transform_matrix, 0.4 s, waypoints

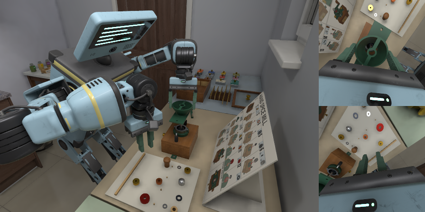R 467 -252 182, 0 0 -100, -50 -87 0, 25. L 510 3 213, 7 -25 -97, -96 -27 0, 88. Base. Camera 704 -645 577, -37 80 -48, 91 41 -3
right matrix: 0.868 -0.497 0.000 0.467 -0.497 -0.868 0.001 -0.252 0.000 -0.001 -1.000 0.182; gripper: 0.025
left matrix: 0.259 -0.963 0.067 0.510 -0.931 -0.268 -0.249 0.003 0.258 0.002 -0.966 0.213; gripper: 0.088
base: 0.000 0.000 0.000

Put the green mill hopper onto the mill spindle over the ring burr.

right matrix: 0.868 -0.497 0.000 0.466 -0.497 -0.868 0.000 -0.252 0.000 0.000 -1.000 0.182
left matrix: 0.251 -0.966 0.065 0.510 -0.933 -0.259 -0.249 0.003 0.258 0.002 -0.966 0.196; gripper: 0.077
